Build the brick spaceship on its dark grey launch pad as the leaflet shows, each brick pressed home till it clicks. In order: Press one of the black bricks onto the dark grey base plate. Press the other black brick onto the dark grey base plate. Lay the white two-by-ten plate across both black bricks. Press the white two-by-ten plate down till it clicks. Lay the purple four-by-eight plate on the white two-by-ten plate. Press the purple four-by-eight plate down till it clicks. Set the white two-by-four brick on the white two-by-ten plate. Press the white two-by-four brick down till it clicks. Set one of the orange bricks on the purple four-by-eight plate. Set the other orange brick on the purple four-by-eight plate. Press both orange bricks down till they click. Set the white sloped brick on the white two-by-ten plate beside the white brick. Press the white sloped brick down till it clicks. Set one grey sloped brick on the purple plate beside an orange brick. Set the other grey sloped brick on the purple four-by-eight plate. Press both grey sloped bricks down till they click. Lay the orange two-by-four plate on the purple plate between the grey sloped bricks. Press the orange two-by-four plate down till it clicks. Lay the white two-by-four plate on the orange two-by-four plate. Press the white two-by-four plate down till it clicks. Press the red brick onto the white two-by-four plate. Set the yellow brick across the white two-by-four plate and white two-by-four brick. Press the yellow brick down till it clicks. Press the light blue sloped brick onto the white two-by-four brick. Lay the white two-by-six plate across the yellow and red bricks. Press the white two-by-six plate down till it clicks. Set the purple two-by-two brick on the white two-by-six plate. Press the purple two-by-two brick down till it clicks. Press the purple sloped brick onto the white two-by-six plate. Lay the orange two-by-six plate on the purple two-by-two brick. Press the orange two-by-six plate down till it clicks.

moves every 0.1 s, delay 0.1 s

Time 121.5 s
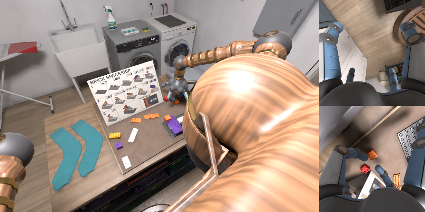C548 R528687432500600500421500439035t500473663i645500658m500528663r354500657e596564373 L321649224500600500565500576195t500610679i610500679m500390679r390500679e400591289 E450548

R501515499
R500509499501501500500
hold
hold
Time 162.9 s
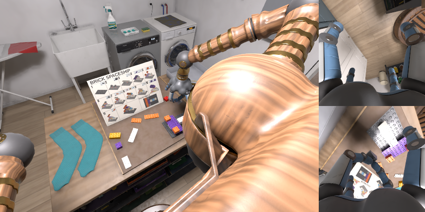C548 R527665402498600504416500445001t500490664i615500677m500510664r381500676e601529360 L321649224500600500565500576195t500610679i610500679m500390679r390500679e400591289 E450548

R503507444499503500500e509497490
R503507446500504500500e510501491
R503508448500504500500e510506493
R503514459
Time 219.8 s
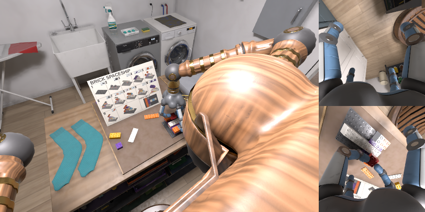C548 R518671384505599489408501461025t500478663i616500677m500522663r384500677e605556365 L321649224500600500565500576195t500610679i610500679m500390679r390500679e401591289 E450548

hold
hold
R497502490499495500500t500510493m500485489r499500500e495500505
R495506482499491500500t500513490m500479484
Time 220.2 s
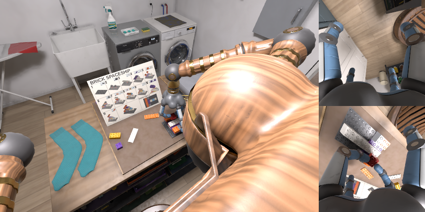C548 R517672382505599489410500457025t500478663i616500677m500522663r384500677e604556365 L321649224500600500565500576195t500610679i610500679m500390679r390500679e400591289 E450548

R496513486500493500500t500514490
R499518495m500478483r501500500
R500513498i499500500
R500503499
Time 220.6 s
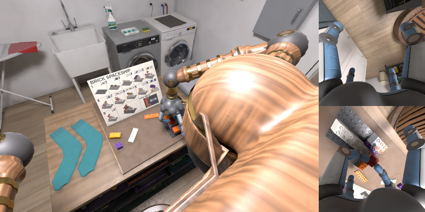C548 R516678379506599489412500452024t500478663i616500677m500522663r384500677e603560367 L321649224500600500565500576195t500610679i610500679m500390679r390500679e400591289 E450548

hold
hold
R500501499499500499500
R500503500498499498500
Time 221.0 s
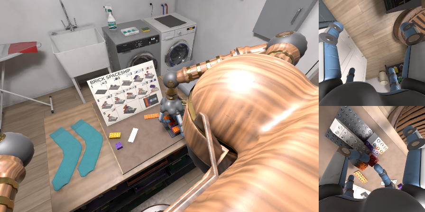C548 R516678379507599488412500452024t500478663i615500677m500522663r384500677e602561367 L321649224500600500565500576195t500610679i610500679m500390679r390500679e400591289 E450548

R499503500498499498500
R500502499
R501503498
R501505498
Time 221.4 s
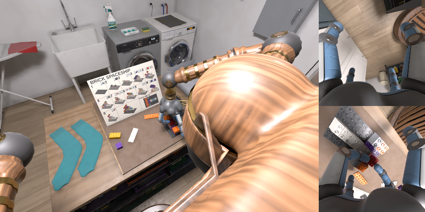C548 R516679379509599486413501451025t500478663i615500677m500522663r384500677e601561369 L321649224500600500565500576195t500610679i610500679m500390679r390500679e400591289 E450548

R501507498
R501508498
R500506498
R500507499
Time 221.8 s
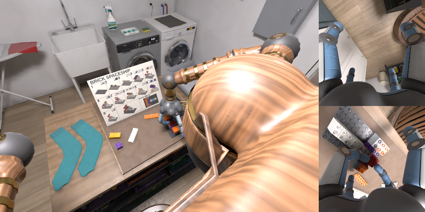C548 R516681379509599486413501451025t500478663i615500677m500522662r384500677e600563369 L321649224500600500565500576195t500610679i610500679m500390679r390500679e400591290 E450548

hold
hold
hold
R500502499
R500499499t500511493m500483489
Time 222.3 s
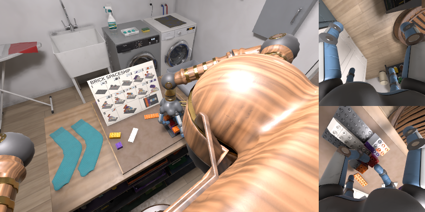C548 R516681380509599486413501451025t500478663i615500677m500522662r384500677e600563369 L321649224500600500565500576195t500610679i610500679m500390679r390500679e401591290 E450548

R500499499t500504498m500494497
Rt500499500m500500499
Rt500498500m500501500
Rt500497500m500502500
Rt500497500m500503500
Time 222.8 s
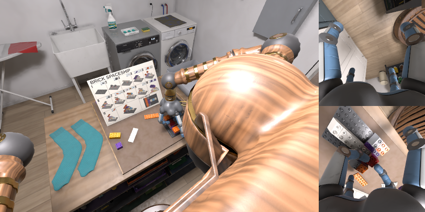C548 R516681379509599486413501451026t500477663i615500677m500523662r384500677e601563369 L321649224500600500565500576195t500610679i610500679m500390679r390500679e400591289 E450548

Rt500496500i510500495m500505500r490500495
Ri520500489m500505500r483500491
Rt500497500i520500488r483500490
Ri515500490r484500489
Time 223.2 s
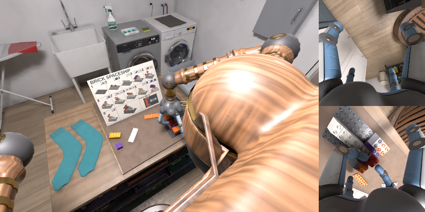C548 R516681379509599486413501451036t500472663i629500670m501528662r372500671e601563369 L321649224500600500565500576195t500610679i610500679m500390679r390500679e400591289 E450548

R499497498i511500492r487500490
R496490498500499500500i508500494r490500493e495493504
R490482497500496501500i507500495r492500494e494489505
R476479494501491503500t500502499i503500498m499497499r498500498e485490511
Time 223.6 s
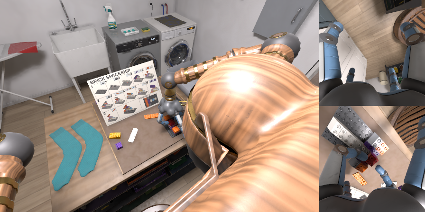C548 R515678379508599486414501450038t500471663i643500660m501529662r356500659e599560369 L321648224500600500565500576195t500610679i610500679m500390679r390500679e400591289 E450548

R462482491501486504500t500501500i502500498m499499500r499500499
R453489490501482504500t500502499i499500501m500497499r500500499
R450497489501481504500t500500501i501500499m500501501r497500497
R450503489501481504500m500501501r495500496
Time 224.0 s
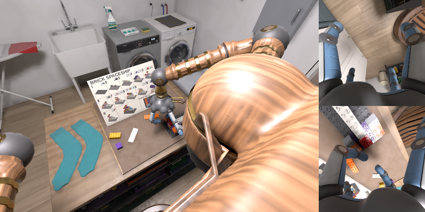C548 R498672376506599490427497431034t500473662i643500660m500527662r358500661e586561379 L321649224500600500565500576195t500610679i610500679m500390679r390500679e400591289 E450548

R450506489502481504500r495500496e455515525
R450508489502481504500e453514523
R450509488502481504500e452514520
R450509488502481504500e451514517
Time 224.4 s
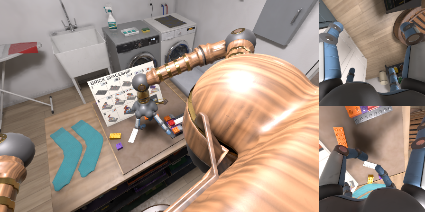C548 R475676372503600493451495413036t500472663i644500659m500528663r355500658e566567389 L322649224500600500565500576195t500610679i610500679m500390679r390500679e401591289 E450548

R450508490503482504500e451514514
R451510489503482504500e450515511
R452510489503481504500e452512509
R452510489502481504500e452512506
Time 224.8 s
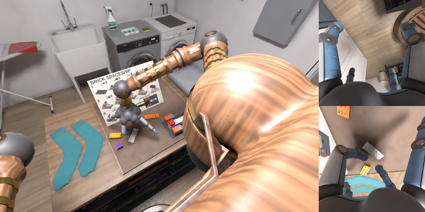C548 R453681367500600497478497402036t500472663i645500659m500528663r355500659e544572394 L322649224500600500565500576195t500610679i610500679m500390679r390500679e401591289 E450548

R454509490503483503500
R463507492503486502500
R474505493502490502500
R487502496501495502500
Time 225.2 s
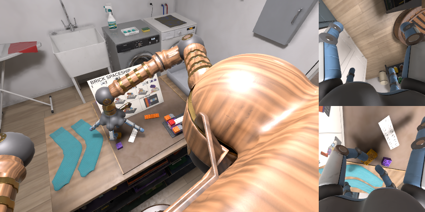C548 R435685364497600500503500400036t500472663i645500659m500528663r355500659e528575395 L322649224500600500565500576195t500610679i610500679m500390679r390500679e402591289 E450548

hold
hold
hold
R500507500
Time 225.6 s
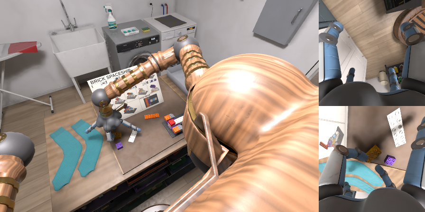C548 R433685364496600500506500400036t500472663i645500659m500528663r355500659e527576395 L322649224500600500565500576195t500610679i610500679m500390679r390500679e401591289 E450548

R500514500
R500516499
R501514498
R501508498
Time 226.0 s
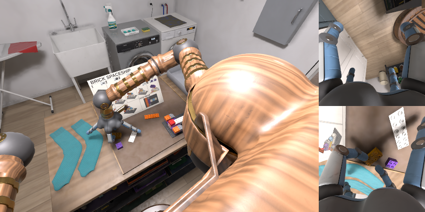C548 R433691364496600500506500400036t500472663i645500659m500528663r355500659e527580394 L322649224500600500565500576195t500610679i610500679m500390679r390500679e401591289 E450548

hold
hold
Rt500503500m500497500
Rt500509500m500492500
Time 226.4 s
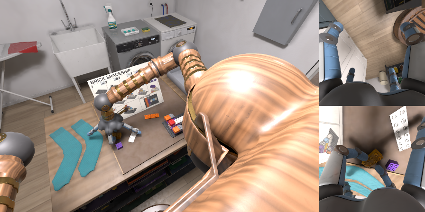C548 R433692364496600500506500400035t500473663i645500659m500527663r355500659e527581394 L322649224500600500565500576195t500610679i610500679m500390679r390500679e401591289 E450548

Rt500512500m500488500
Rt500511500m500488500
Rt500504497i500500499m500494496r500500499
Rt500508493i497500502m500487490r503500502
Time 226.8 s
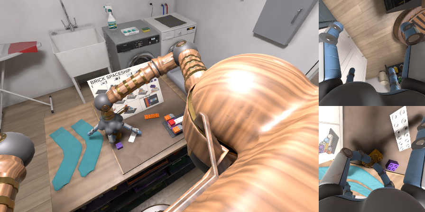C548 R433692364496600500505500400017t500483665i644500659m500519665r356500659e527581394 L322649224500600500565500576195t500610679i610500679m500390679r390500679e401591289 E450548

R500500499t500513488i494500505m500480482r506500505
Rt500514489i494500505m500479483r506500505
Rt500515489i495500504m500478483r505500504
Rt500515488i495500503r505500503
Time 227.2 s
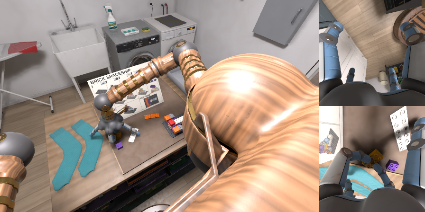C548 R433692364496600500505500400017t500482664i634500668m500519663r366500668e527581394 L322649224500600500565500576195t500610679i610500679m500390679r390500679e401591289 E450548

Ri496500503r504500503
Ri497500502r503500502
Ri496500503r505500503
R501498499i498500501r502500501
R504491499r502500501e501493501
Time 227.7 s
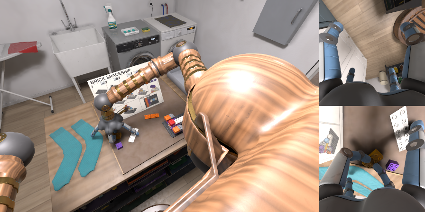C548 R433692364496600500505500400017t500482664i628500672m500519663r373500672e527581394 L322649224500600500565500576195t500610679i610500679m500390679r390500679e401591289 E450548

R510484501500499500500r503500502e508486502
R523481505500497500500i497500502r504500502
R536481508500495500500
R544481510500493500500
